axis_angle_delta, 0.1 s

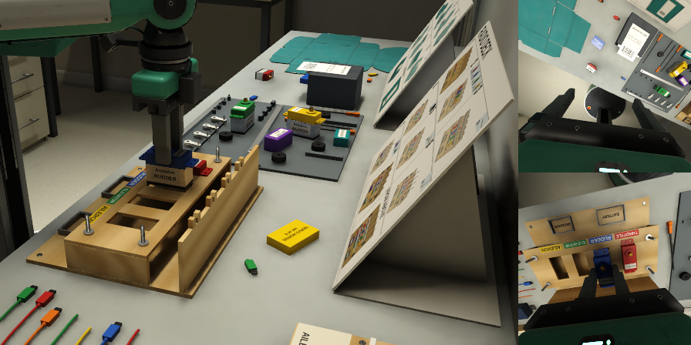R 411 -544 101, 0 0 -100, 29 96 0, 28. L 562 110 319, 0 0 -100, 0 -100 0, 110. Base. Camera 526 -1298 431, 2 90 -43, 100 0 3

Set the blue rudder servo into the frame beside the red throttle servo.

right position: 0.0 0.1 -0.1; rotation: -0.94 0.33 0.00 0.7; gripper: 0.0
left position: 0.0 0.0 0.0; rotation: -0.97 -0.25 0.06 0.1
base: 0.0 0.0 0.0
